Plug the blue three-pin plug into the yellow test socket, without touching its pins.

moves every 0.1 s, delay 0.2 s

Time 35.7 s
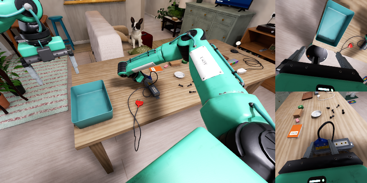C544 R520626417575558532539501408047e554547367 L427566339499600500583501555110e376522263

R498507498
R498506498
R499506498
R499507498
R499507498
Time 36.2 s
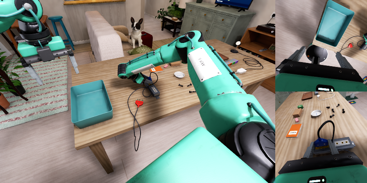C544 R520628417575557533539502408047e552549367 L427565340499600500583501555110e376522263

R499507498
R499508498
R499510498
R499512498
R499513498
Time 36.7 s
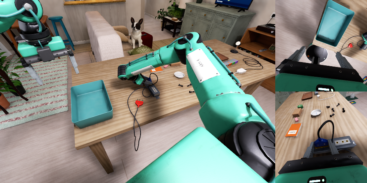C544 R520630418576556533539502408047e551550368 L427565340499600500583501555110e376522264

R499513498
R500500500500500500500 L500500500
hold
hold
hold
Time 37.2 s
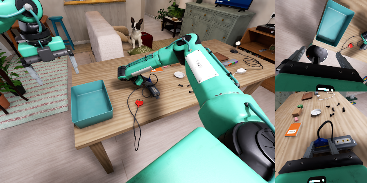C544 R520631417576556533538502408047e550552367 L427566340499600500583501555110e376522264

hold
hold
R500497500
R500495500
R500494500
hold
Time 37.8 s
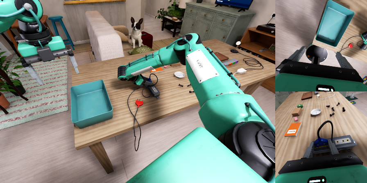C544 R520631417576556533538501408047e551551367 L427566340499600500583501555110e376522263

hold
R500498498500500500500
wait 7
R500498499500500500519
hold
hold
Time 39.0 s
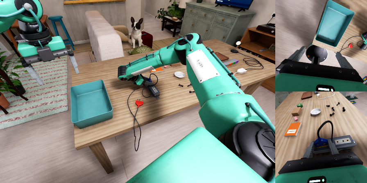C544 R520631417576557532539501408047e552551367 L428566339499600500583501555110e376522263

hold
R499498498
R496494497
R493487497501500499500
R488480495
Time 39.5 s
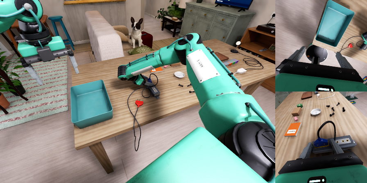C544 R520630417576557532539501408066e552551367 L427566340499600500583501555110e376522263

R483474492
R481464491e489484499
R482459491e491481498
R486461493e492483498
R490468494e494486498
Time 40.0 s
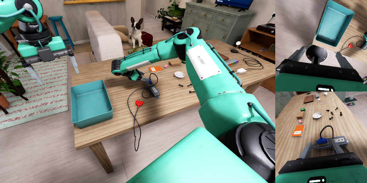C544 R513617414576556533539502408066e549546366 L427566339499600500583501555110e376522263

R494477496
R497486498
R499493499
hold
hold
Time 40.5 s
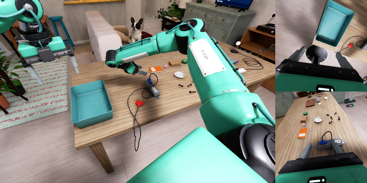C544 R509605412576556533539501408066e548539366 L427566340499600500583501555110e376522263

R500499498
hold
hold
hold
hold
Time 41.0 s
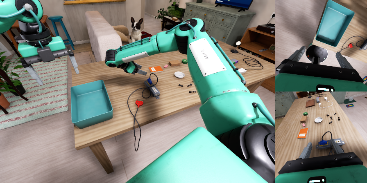C544 R509604412576556533539501408066e548538366 L427566339499600500583501555110e376522263

hold
hold
hold
hold
hold
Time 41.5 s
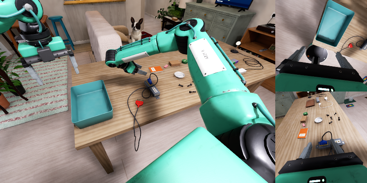C544 R509604412576556533539501408066e548538366 L427566339499600500583501555110e376522263

done
